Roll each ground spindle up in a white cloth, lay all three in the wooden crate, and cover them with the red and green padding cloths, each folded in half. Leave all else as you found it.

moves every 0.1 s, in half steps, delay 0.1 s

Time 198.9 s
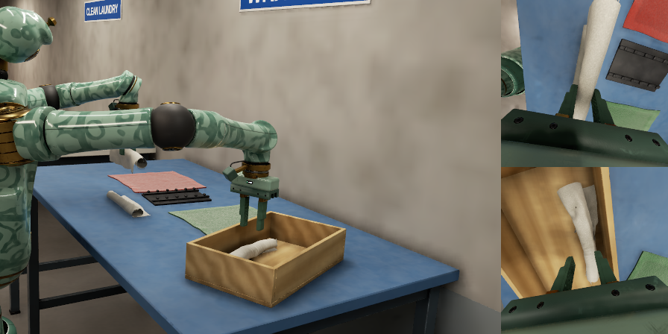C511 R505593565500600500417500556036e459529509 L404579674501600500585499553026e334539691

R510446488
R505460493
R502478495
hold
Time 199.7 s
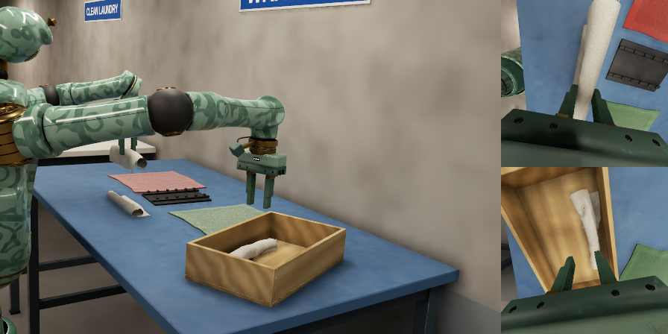C511 R506583563500600500416500554036e458524508 L404579674501600500585499553026e334539691

R459490481500476500500
R450490476500470500500
R446488474500466500500
R445488472500466500500
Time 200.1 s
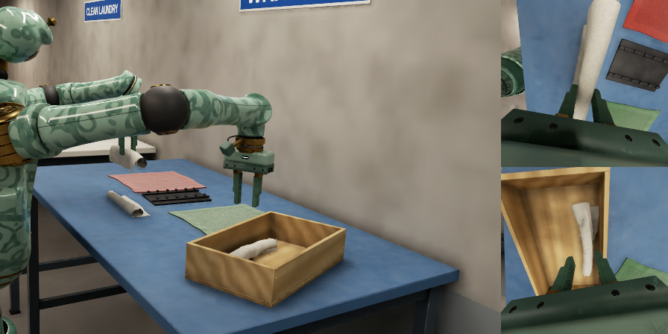C511 R497581558501600500407501536036e456522497 L404579674501600500585499553026e334539691

R443488473501466502500
R443490473501468502500
R445488472501466502500
R445488472499466503500
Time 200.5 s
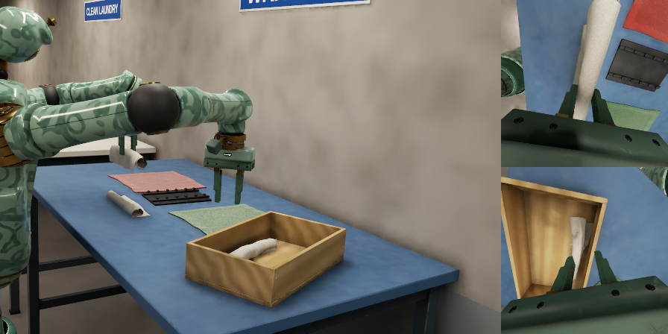C511 R485579553501600501401501512036e453522487 L404579674501600500585499553026e334539691

R444488474499466503500
R443490473500466500500
R443490473500466500500
R445488472499468503500
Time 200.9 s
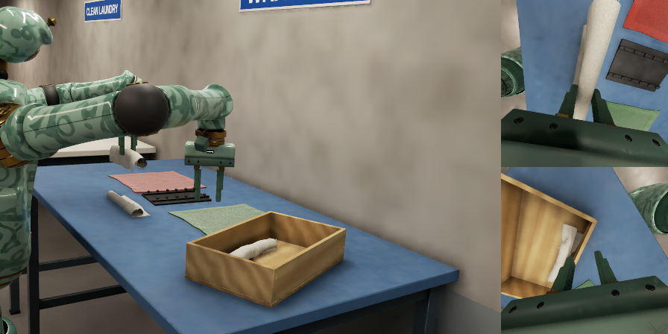C511 R474577547501600501401501488036e449522478 L403579674501600500585499553026e334539691

R446488474499468503500
R446490474501466502500
R449490474500468500500
R454490476500474500500
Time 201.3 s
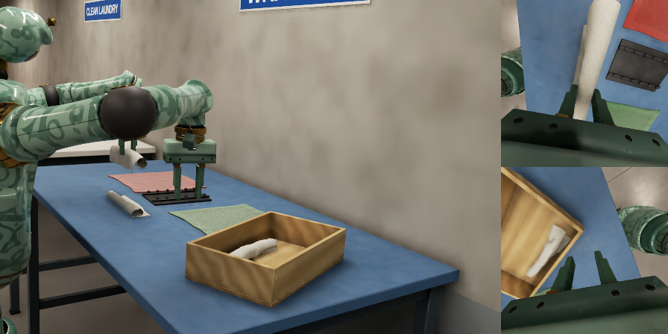C511 R463575542501600501406501465036e445523471 L403579674501600500585499553026e334539691

R464492482499480503500
R474494489499484503500
R486498494
R494498496
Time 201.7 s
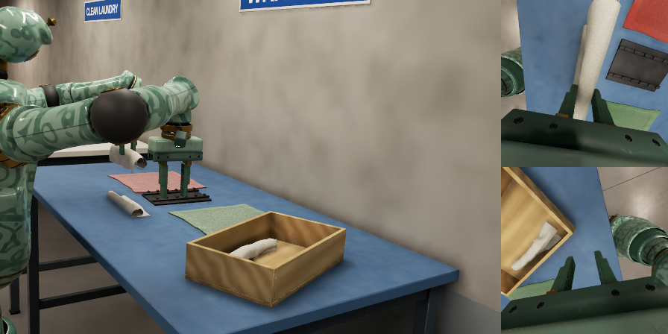C511 R458574539500600501411500454036e443523468 L403579674501600500585499553026e334539691

R497498499500500500500
hold
R499500498
hold
B501498499
B501496498
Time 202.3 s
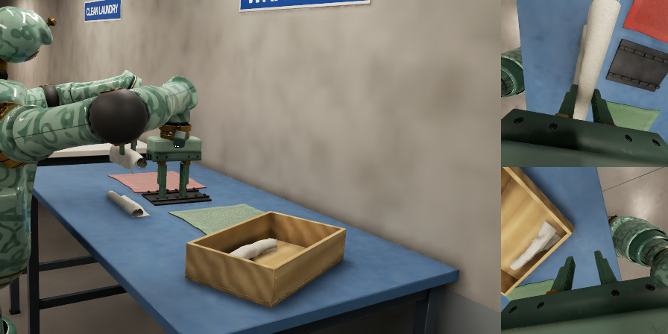C511 R458574539500600501411500454036e444524467 L404579674501600500585499553026e335539691

B502495498
B502494497
B503493497
B503492496
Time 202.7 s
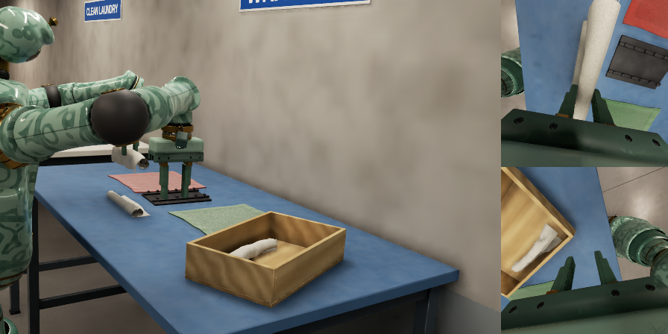C511 R460574537500600500411500455036e445524465 L406579672501600500585499552026e338539689

B503491496
B503490495
B503490495
B504490495
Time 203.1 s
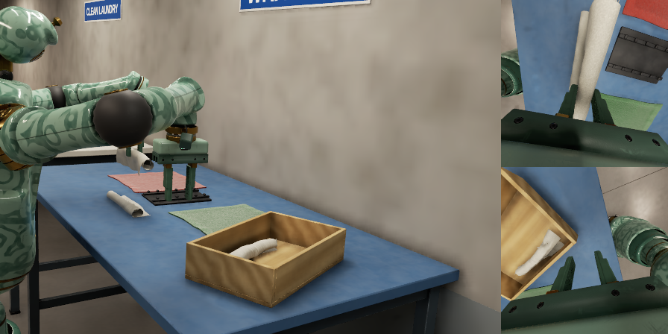C511 R463574532500600501410500456036e447524461 L411579668501600500586499551026e343539686

B504490496
B503490496
B503491496
B503491496
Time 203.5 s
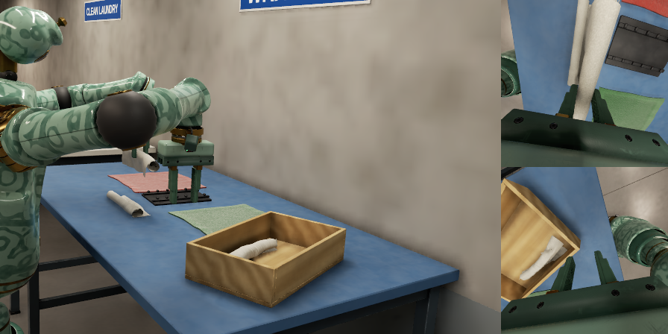C511 R466574528500600501410500457036e449524457 L416579665501600500586499550026e348539684

B503492496
B502494497
B502495498
B501496499
